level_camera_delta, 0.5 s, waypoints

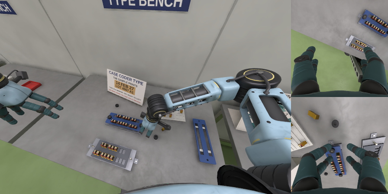R 11 501 228, -14 99 7, -44 0 -90, 35, tips 18 -26 131, 19 25 131, -19 26 131, -19 -26 131. L -390 300 189, 0 100 0, 99 0 17, 112, tips 19 66 131, 19 -66 131, -19 -66 131, -19 66 131. Base. Camera 616, 0 74 67, 100 0 0

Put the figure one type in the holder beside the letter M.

R534490512492500484499t500501500i500499500m500500500r500501500 L500499500500500500500 B500500500
